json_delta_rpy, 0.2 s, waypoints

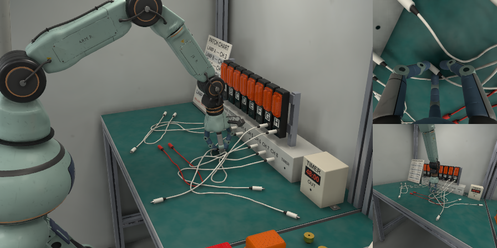R 587 47 19, 18 4 -98, -96 -20 -18, 24, tips 0 -20 146, 17 10 147, -17 10 146. Base. Camera 23 -1136 681, 32 86 -40, 94 -35 -2

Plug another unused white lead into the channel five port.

{"arm": {"position": {"x": 1.9, "y": 0.4, "z": -4.0}, "rotation": {"roll": 0.0, "pitch": 0.2, "yaw": 0.0}, "thumb": {"thumb_x": 0.0, "thumb_y": -1.0, "thumb_z": 0.6}, "index": {"index_x": -0.1, "index_y": -0.1, "index_z": 0.0}, "middle": {"middle_x": -0.1, "middle_y": 0.0, "middle_z": 0.0}}}
